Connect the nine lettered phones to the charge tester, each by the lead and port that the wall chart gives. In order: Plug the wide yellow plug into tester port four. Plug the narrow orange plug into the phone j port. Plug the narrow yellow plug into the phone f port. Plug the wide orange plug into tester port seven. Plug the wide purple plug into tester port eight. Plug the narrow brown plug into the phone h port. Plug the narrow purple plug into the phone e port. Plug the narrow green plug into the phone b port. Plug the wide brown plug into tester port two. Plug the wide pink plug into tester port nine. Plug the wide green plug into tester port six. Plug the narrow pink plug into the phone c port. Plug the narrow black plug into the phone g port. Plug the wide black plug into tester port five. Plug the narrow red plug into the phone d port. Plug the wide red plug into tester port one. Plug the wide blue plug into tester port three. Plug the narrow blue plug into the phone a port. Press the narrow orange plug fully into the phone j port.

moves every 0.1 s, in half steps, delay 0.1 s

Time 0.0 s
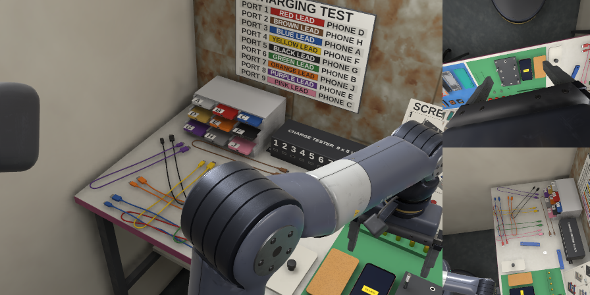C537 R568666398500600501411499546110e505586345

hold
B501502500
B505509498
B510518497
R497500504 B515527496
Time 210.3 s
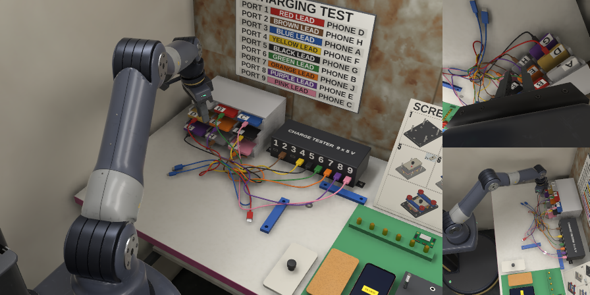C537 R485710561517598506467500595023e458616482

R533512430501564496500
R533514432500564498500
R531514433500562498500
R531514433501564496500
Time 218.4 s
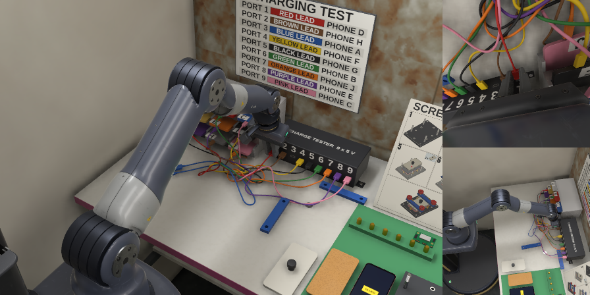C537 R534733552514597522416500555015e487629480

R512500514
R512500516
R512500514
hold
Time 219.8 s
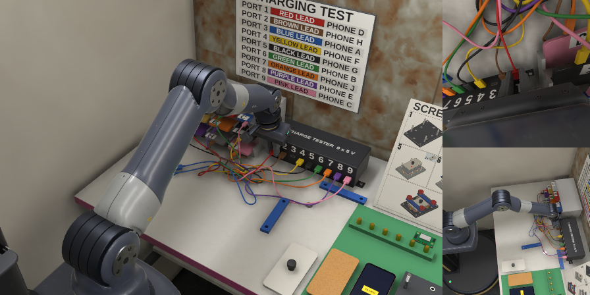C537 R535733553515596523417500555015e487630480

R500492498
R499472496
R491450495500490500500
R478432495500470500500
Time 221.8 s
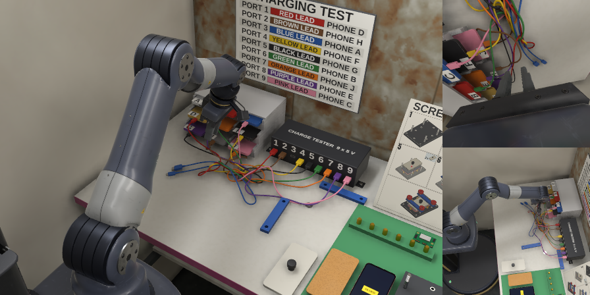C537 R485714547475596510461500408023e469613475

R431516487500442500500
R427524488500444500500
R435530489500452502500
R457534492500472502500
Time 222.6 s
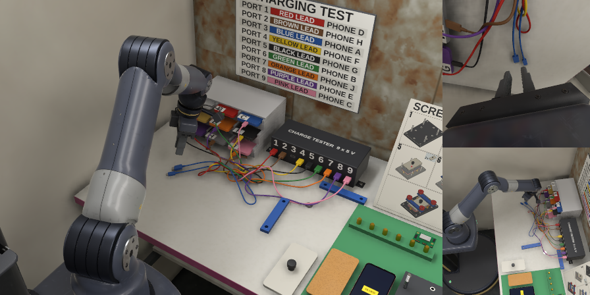C537 R465723545473596496512500401023e462616481

hold
hold
R498516498502506488500
R498536498501512474500
R496542499502514470500
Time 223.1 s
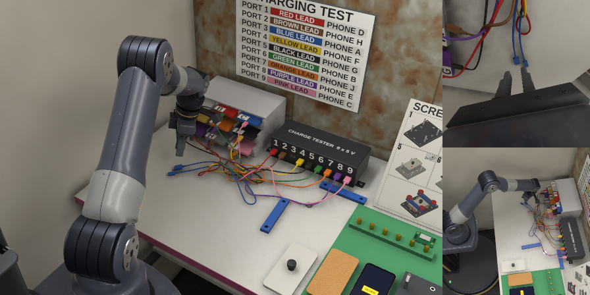C537 R465727545482598498508499400023e460616482

R498536500504512472500
R498526498502508482500
R496514497
R500512498
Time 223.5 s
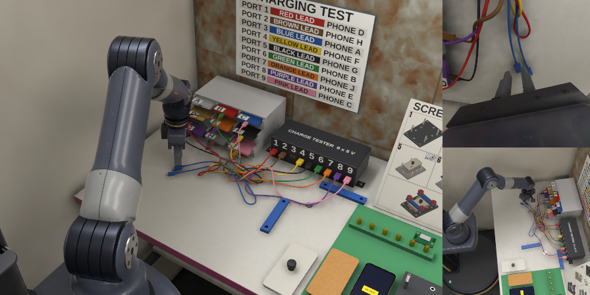C537 R464734545496600499501499400023e456617484

R500514498
R500516498
R500516498
R500512498
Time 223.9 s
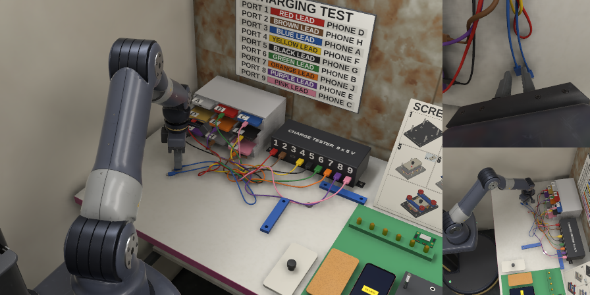C537 R464738545496600499501499400023e456619485

R500508498
hold
R500502498500500500477
hold
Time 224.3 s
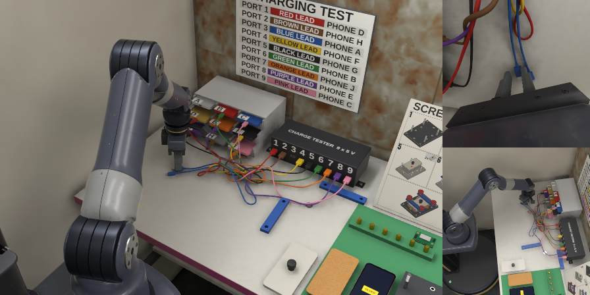C537 R464738545496600499501499400023e456620486

hold
hold
hold
hold
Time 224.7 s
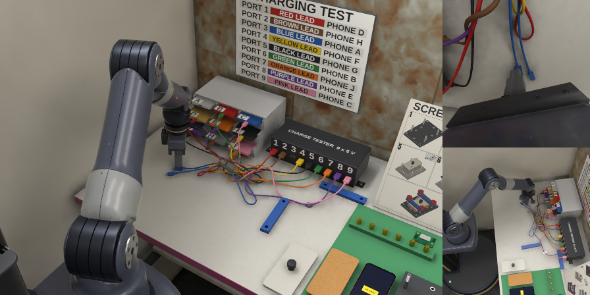C537 R464738545496600500501500400000e456620486

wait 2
R501496496
R499488496500500502524
R497482496
R497482496
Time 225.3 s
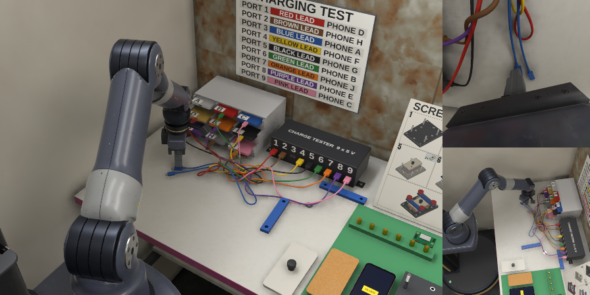C537 R464737545495600499501499400007e456619485

R497488496
R498492498
R500496498
hold
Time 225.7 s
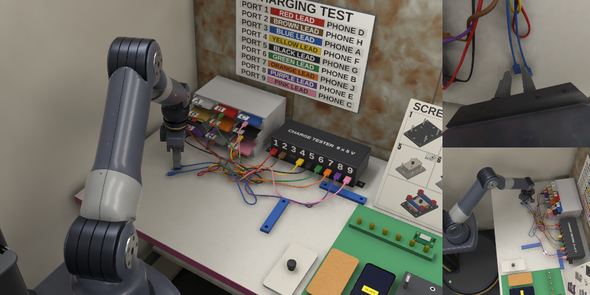C537 R464735545495600499501499400024e456618484

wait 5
R501498496
hold
hold
hold
R503504496500506500500
R503508496500512500500
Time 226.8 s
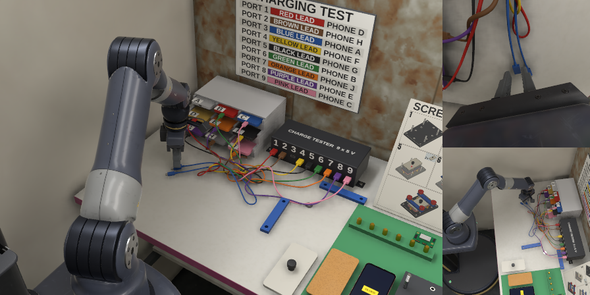C537 R464735544495600499501499400024e456618484

R503510496500512500500
R503510496500510500500
R501508496
R501504496
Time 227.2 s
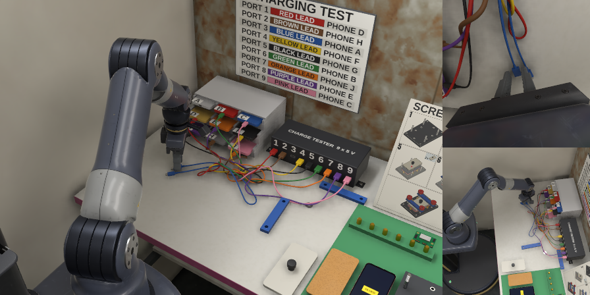C537 R464738544495600500493499400024e456619485

hold
R500500498
R500500498502500500494
hold
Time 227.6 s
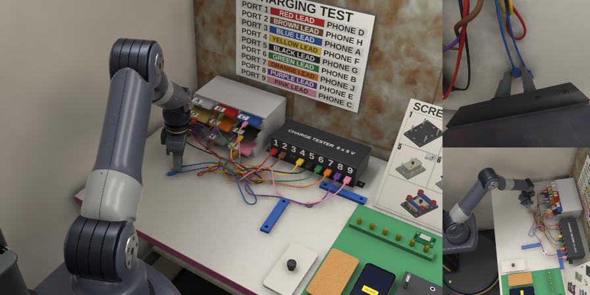C537 R464738544495600500493499400024e456619485

hold
hold
hold
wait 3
R500502498
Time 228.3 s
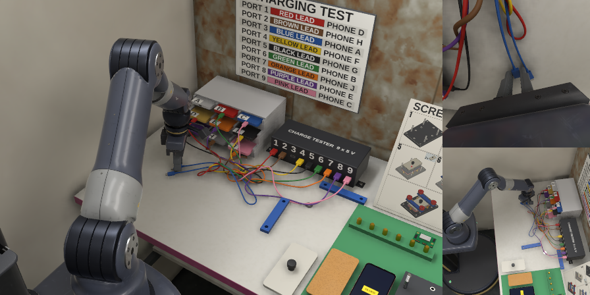C537 R464738544495600500492500400018e456619485

R500508498
R500508498
R500506498500500500482
hold
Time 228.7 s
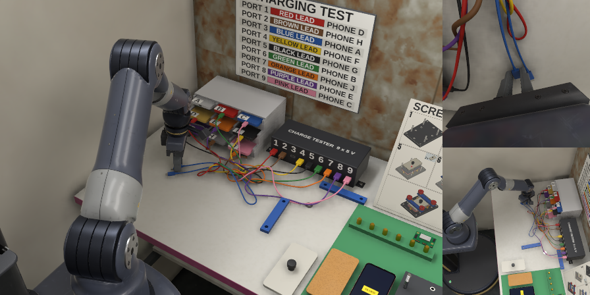C537 R464739544495600500492500400018e456619485

hold
hold
hold
hold
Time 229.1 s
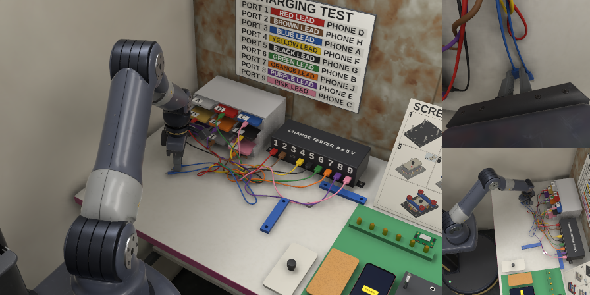C537 R464739544495600500492500400015e456620485

R496486497
R488466498
R469456506500504498500
R450462512500510500500
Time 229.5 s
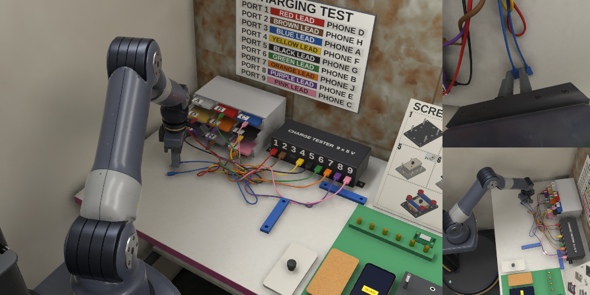C537 R461733545495600500491500400015e454616483

R439466516500516500500
R437470516500522500500
R439472518500522500500
R439472516500522500500
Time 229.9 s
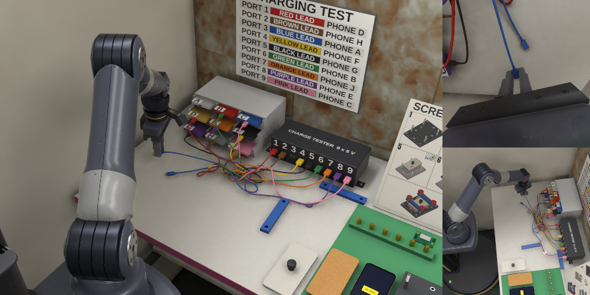C537 R447727549496600501477500403015e446615482

R446474513500518500500
R456478510500512502500
R477488505502506502500
R494496499
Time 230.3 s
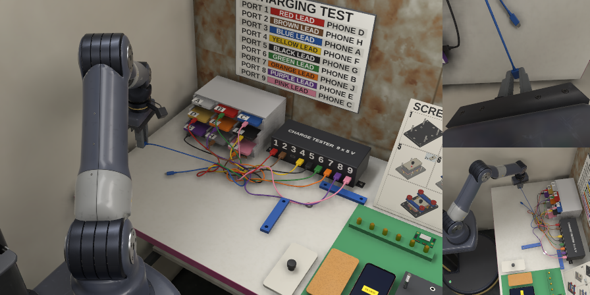C537 R438723552495600501467500406015e442614482

hold
hold
hold
hold
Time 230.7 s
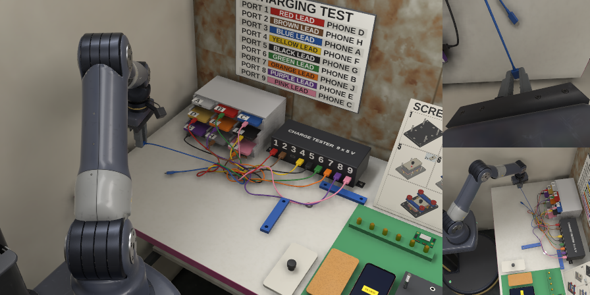C537 R438723552495600501467500406015e442614482

hold
hold
hold
R515484494500502500500
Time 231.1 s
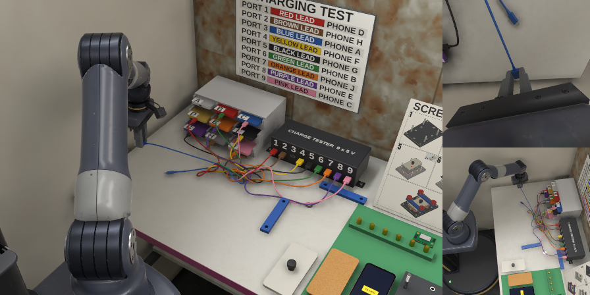C537 R438723552495600501467500406015e442614482

R532468488500506500500
R557456481500516502500
R574450473501526504500
R587446469503536504500
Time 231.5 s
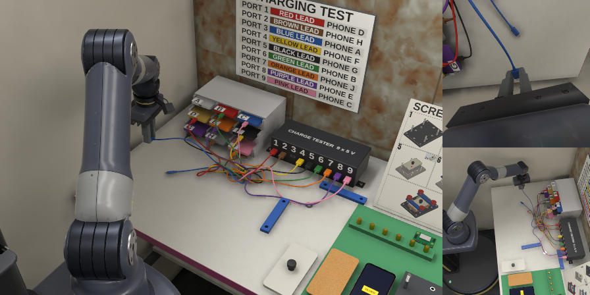C537 R449714548494600503456500410015e448608476

R587446469503542504500
R590450472503546504500
R594456474503546504500
R600466477503550504500
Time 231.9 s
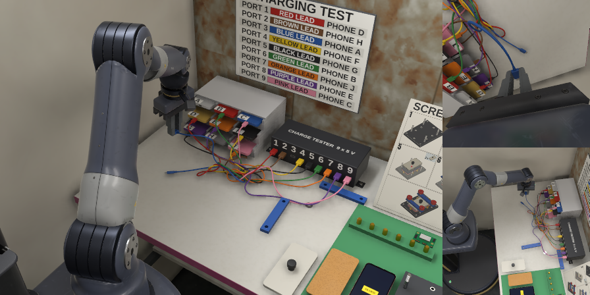C537 R469704542492599508429500430015e456601467

R604476479505552505500
R607488484508554503500
R609498486508556501500
R606508490508556501500
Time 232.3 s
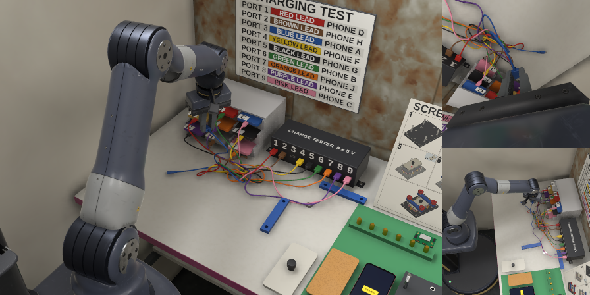C537 R493701539493599516406499465015e465601462

R610514494508556501500
R607520496508554501500
R608524494508554499500
R605528496508550497500
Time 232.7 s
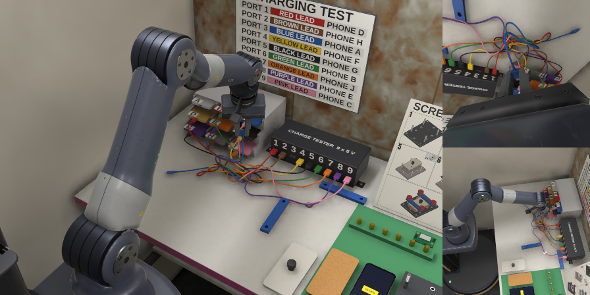C537 R517705538501597523400499507015e476605463

R603536497506548497500
R595552502506548497500
R578566506506544497500
R561580510506538497500
